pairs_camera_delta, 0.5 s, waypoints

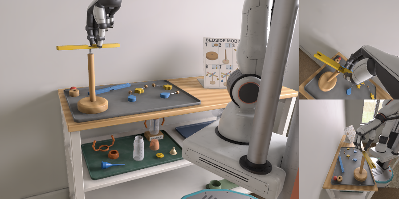R -205 -227 962, -11 92 36, -56 -36 74, 16, tips 21 46 177, 34 83 178, 9 83 178, -14 61 79, -31 59 73. Camera 431, 4 -93 -36

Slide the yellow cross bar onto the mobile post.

position x=-1 y=+9 z=+4 rotation rx=+0.7 ry=+0.2 rz=-0.3 grip=-15 thumb thumb_x=+4 thumb_y=+37 thumb_z=-14 index index_x=-3 index_y=-17 index_z=-6 middle middle_x=-1 middle_y=-17 middle_z=-8 ring ring_x=-1 ring_y=+0 ring_z=+0 little little_x=+1 little_y=+0 little_z=+0
